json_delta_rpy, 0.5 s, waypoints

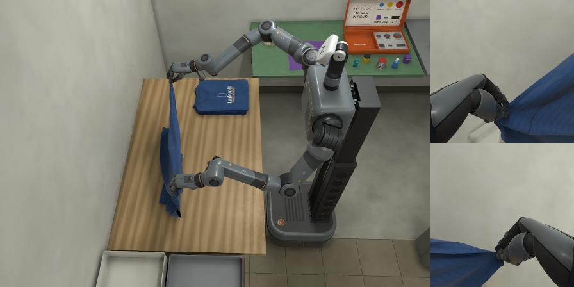R 791 -247 427, 55 2 -83, 83 1 55, 0, tips 15 40 124, 24 50 125, 6 52 125, -13 47 121. L 721 329 320, 47 1 -88, -88 -3 -47, 0, tips 16 -38 125, 24 -54 125, 6 -52 127, -13 -48 121. Base. Camera 443 1104 1758, 6 -58 -81, -100 -4 -5

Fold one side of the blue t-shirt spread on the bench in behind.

{"right": {"position": {"x": -79.9, "y": -3.3, "z": -70.0}, "rotation": {"roll": -0.1, "pitch": 7.2, "yaw": 0.3}, "thumb": {"thumb_x": 5.2, "thumb_y": 31.1, "thumb_z": -14.4}, "index": {"index_x": -1.8, "index_y": -18.1, "index_z": -8.5}, "middle": {"middle_x": 0.0, "middle_y": -9.6, "middle_z": -4.8}, "ring": {"ring_x": 0.4, "ring_y": 0.0, "ring_z": 0.0}}, "left": {"position": {"x": -59.9, "y": -2.5, "z": -60.0}, "rotation": {"roll": -0.2, "pitch": 3.5, "yaw": 0.1}, "thumb": {"thumb_x": 5.0, "thumb_y": -32.2, "thumb_z": -14.6}, "index": {"index_x": -1.1, "index_y": 18.8, "index_z": -8.7}, "middle": {"middle_x": 0.0, "middle_y": 13.2, "middle_z": -6.9}, "ring": {"ring_x": -0.4, "ring_y": -0.3, "ring_z": -0.1}}, "base": {"forward": 0.2, "left": 0.0, "turn_left": 0.0}}
